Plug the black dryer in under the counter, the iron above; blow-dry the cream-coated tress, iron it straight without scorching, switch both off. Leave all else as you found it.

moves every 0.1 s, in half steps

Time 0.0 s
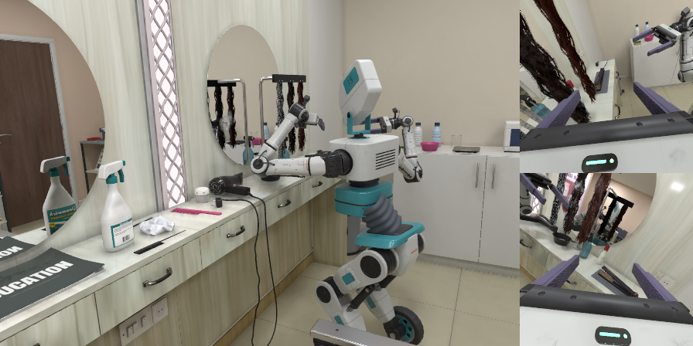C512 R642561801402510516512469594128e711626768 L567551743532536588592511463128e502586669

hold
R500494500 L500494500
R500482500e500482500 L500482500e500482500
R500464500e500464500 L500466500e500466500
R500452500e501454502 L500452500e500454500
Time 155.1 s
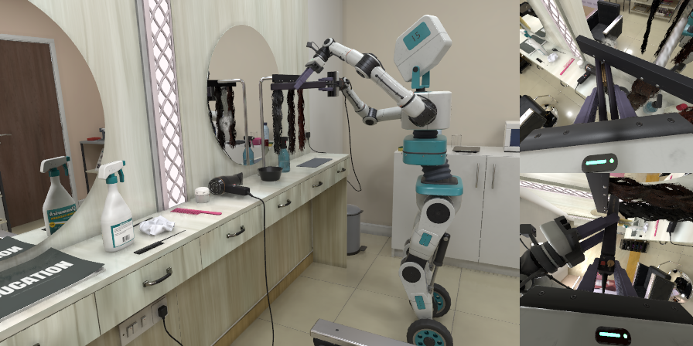C512 R579498734443500418500600500034e666547820 L546501730432572488483500599037e621482675

L502500499500500500490
hold
R497500503 L502502499
R497504503 L502506499
R497508503 L502510499
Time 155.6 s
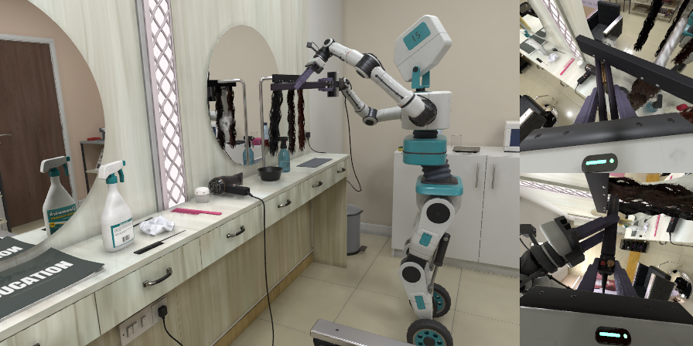C512 R579499734443500418500600500034e666547819 L546502730431572488483500599037e621482675

R497510503 L502512499
R498512501 L502516499
R498516501 L504520498
R498520501 L504524498
R496524502 L502530499
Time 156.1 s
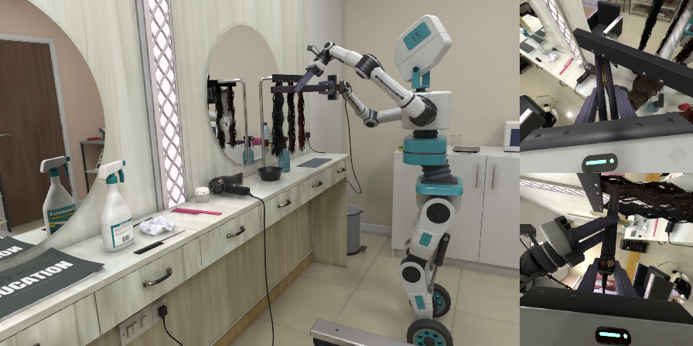C512 R579503734443500418499600500034e668551820 L547506730431571488483500599037e620483673

R495526504 L500530500
R497526503 L502530499
R496526502 L502530499
R496526502 L502530499
R496526502 L502530499
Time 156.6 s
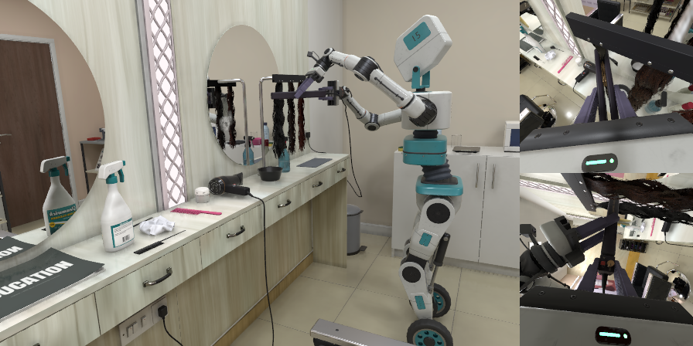C512 R579510734443499418499600500034e669556820 L546513730431571488483500599037e617485670

R497526503 L502532499
R497526503 L503532501
R496526502 L502532499
R496526502 L502530499
R496526502 L502532499
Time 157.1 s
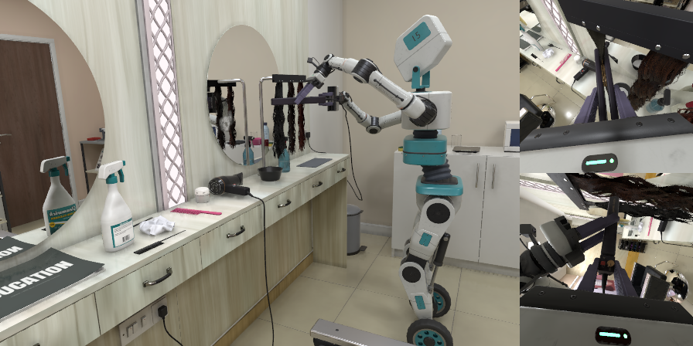C512 R579517734443500418499600500034e671560820 L546520730431571488483500599037e615487668

R497526503 L503530501
R497528503 L504532500
R496526502 L502530499
R496526502 L502532499
R496526502 L502530499
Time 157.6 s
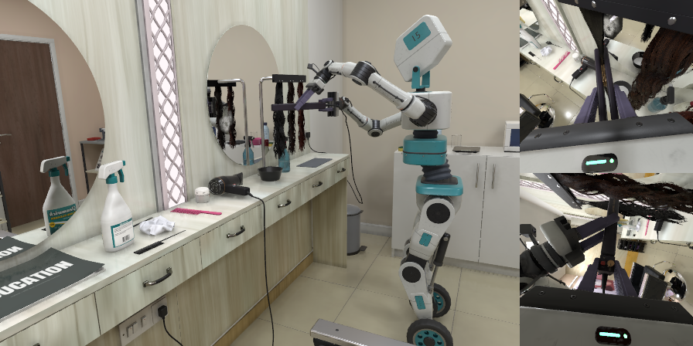C512 R579524734443499418499600500034e673565820 L546527730431571488483500599037e614490667

R497528503 L504532500e498504495
R496526502 L504532500
R496526502 L504532500
R496526502 L503532501
R495526502 L503532501
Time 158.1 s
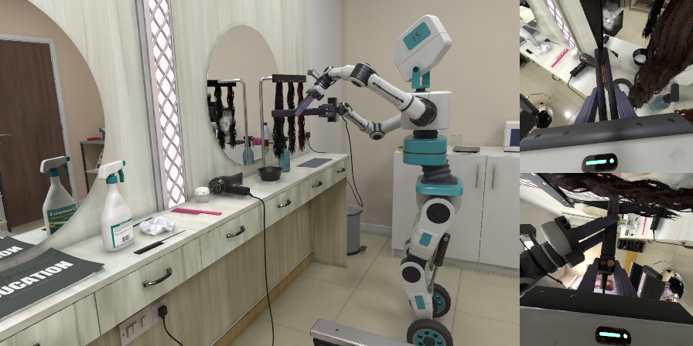C512 R579532734443500418499600500034e676569819 L546535730431571488483500599037e612492666

R496526502 L504530498
R496528502 L504532498
R496526502 L504532500
R495526502 L503532501
R496526502 L504530500
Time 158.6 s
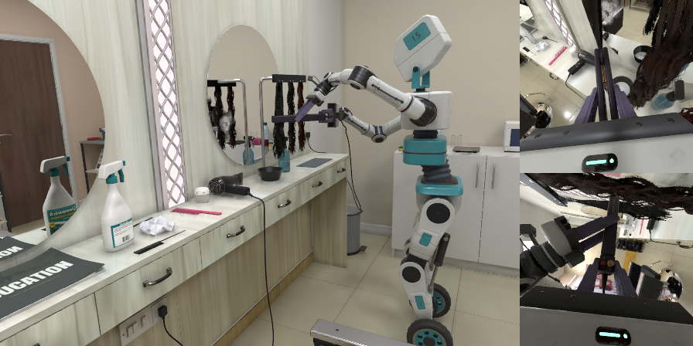C512 R579539735443500418499600500034e678574818 L546542730431571488483500599037e611494665

R496526502 L504532498
R496526502 L504532500
R496526502 L504532500
R496526502 L504532500
R496526502 L504532500
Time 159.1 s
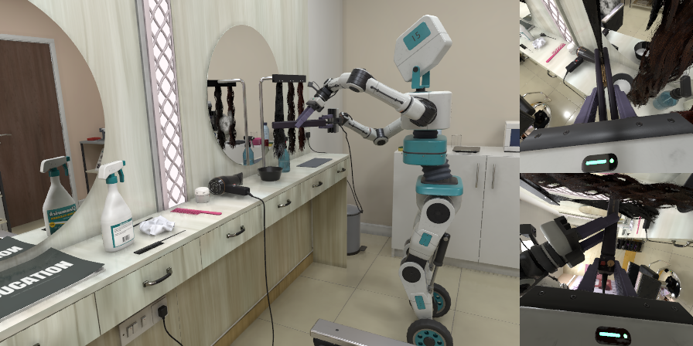C512 R579546735443499418499600500034e680578817 L546549730431571488483500599037e609497665

R496528502 L504532498
R495526502 L504532500
R496528502 L504532500
R496526502 L504532500
R496526502 L504532500
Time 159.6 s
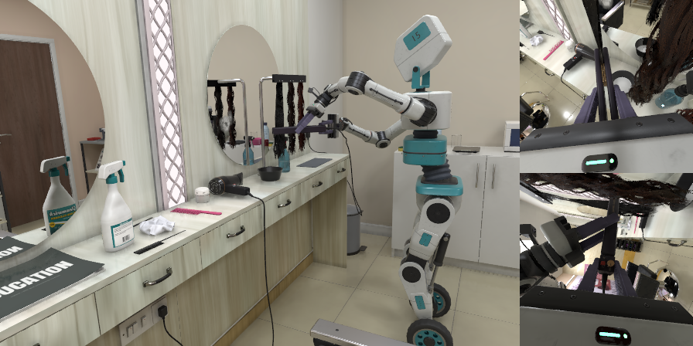C512 R579553735443499418499600500034e682582815 L546556730431571488483500599037e608500665

R495526502 L504530500
R496528502 L504532500
R496526502 L504532500e498506501
R496528502 L506532499
R496526502 L504530500
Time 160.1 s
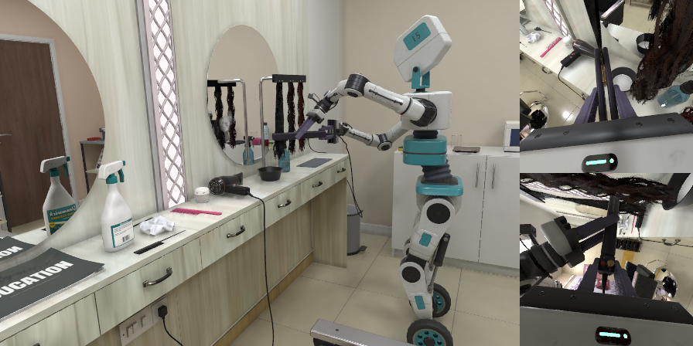C512 R579561734443499418499600500034e684585813 L546563730430571488483500599037e607502666

R496528502 L504534500
R496526502 L504530500
R496526502 L506532499
R496526502 L506532499
R495526502 L504532500
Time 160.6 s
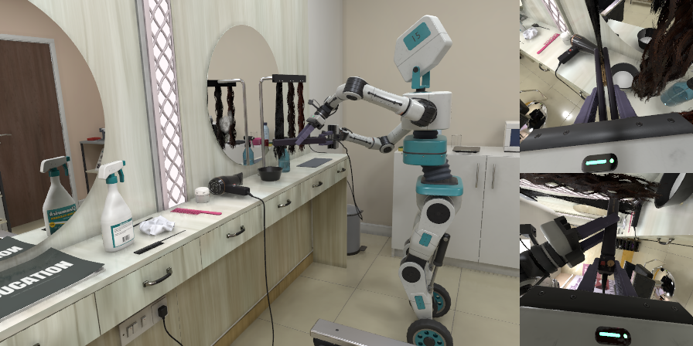C512 R579568734443499418499600500034e686589811 L546571730431571488483500599037e605505666

R495526502 L504532500
R496528502 L504532500
R496526502 L506532499
R497526503 L506530499
R497526503 L506532499
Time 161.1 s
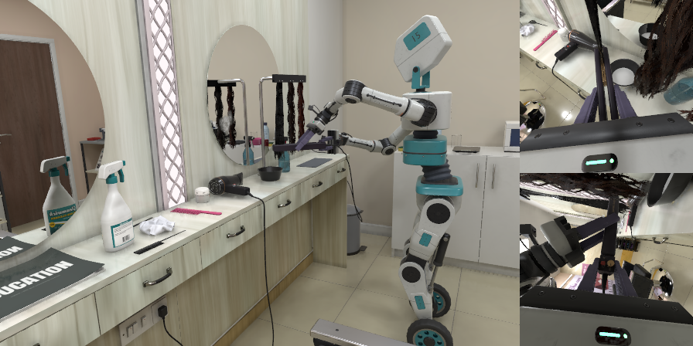C512 R579575734443499418499600500034e688591809 L546578730431571488483500599037e604508667

R495526502 L504532500
R496526502 L506532499
R496526502 L506532499
R496528502 L506532499
R495526504 L504530500e498506505
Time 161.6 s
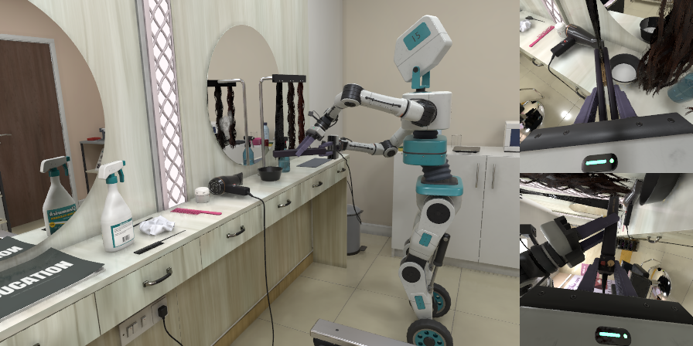C512 R579582734443499418498600500034e690594806 L546585730430571488483500599037e603512668

R497528503 L506534499
R496526502 L506532499
R496526502 L506532499
R495526502 L506530499
R496526502 L506532499
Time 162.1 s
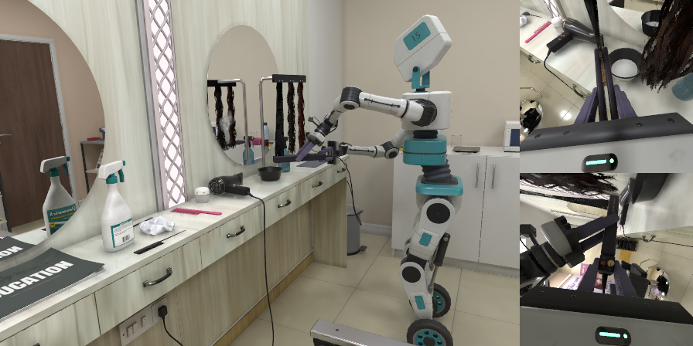C512 R579590734443499418499600500034e691596803 L546592730431571488483500598037e602515670

R496526502 L507532501
R496524502 L506530499501502497533
R496518502 L506522499
L506512499
hold
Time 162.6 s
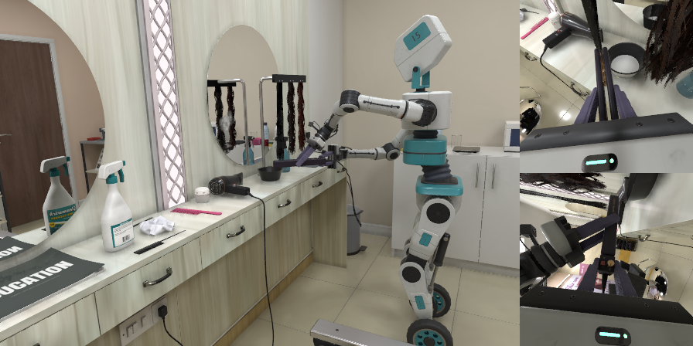C512 R579595734443499418498600500034e691597801 L546598730430571488483500599036e602518671

hold
hold
R500496500 L504500500499500498500
hold
hold
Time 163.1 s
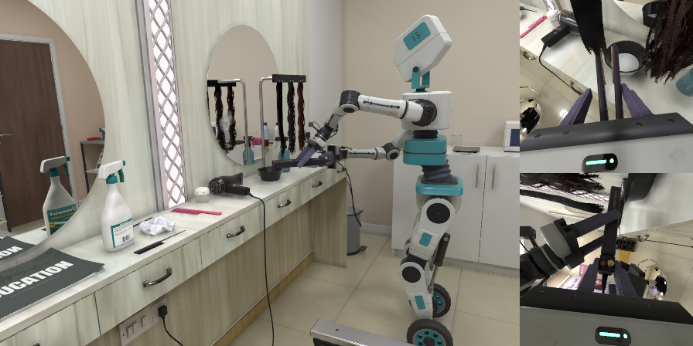C512 R578595735443500418500600500034e691597802 L547598731431572489484500599070e602518671

hold
hold
hold
hold
hold
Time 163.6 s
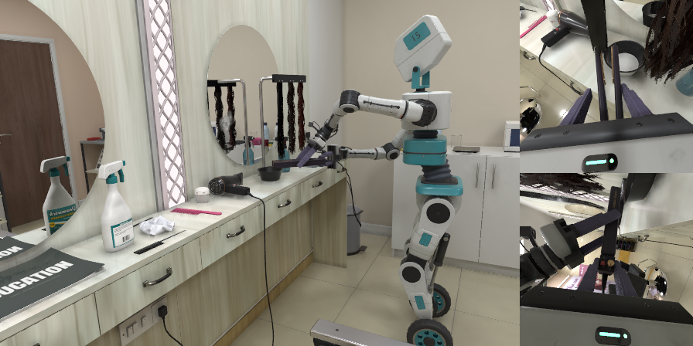C512 R578595735443500418500600500034e691597802 L547598731431572489484500599070e602518671

hold
hold
hold
hold
hold
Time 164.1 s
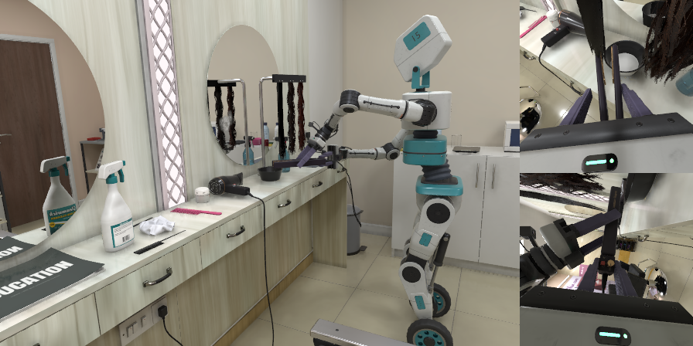C512 R578595735443500418500600500034e691597802 L547598731431572489484500599070e602518671

hold
hold
hold
hold
hold
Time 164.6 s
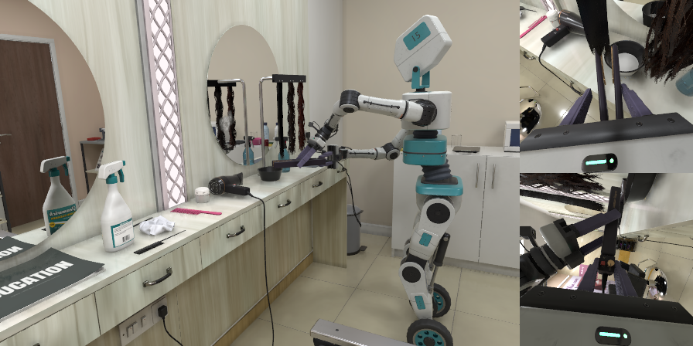C512 R578595735443500418500600500034e691597802 L547598731431572489484500599070e602518671

hold
hold
hold
hold
hold
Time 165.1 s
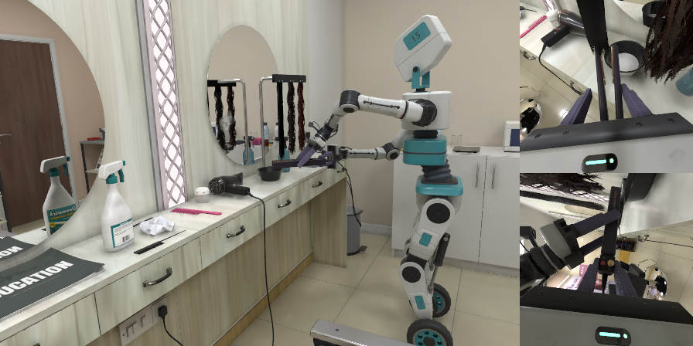C512 R578595735443500418500600500034e691597802 L547598731431572489484500599070e602518671

hold
hold
R545492508e547516516 L546496506
R590484515e587522538 L591486512
R603464515e593514546 L603464515
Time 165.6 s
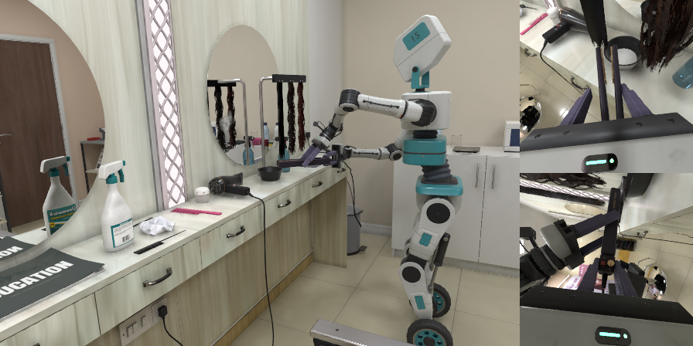C512 R587594737442500419500600500034e700599806 L556597732431572489484500599070e602516672

R585442510e569498548 L584444513
R550418504e529480546 L545422504
R519396498e491468543 L517400499
R505384496e470460542 L503390497
R503384497e466458537 L498390496
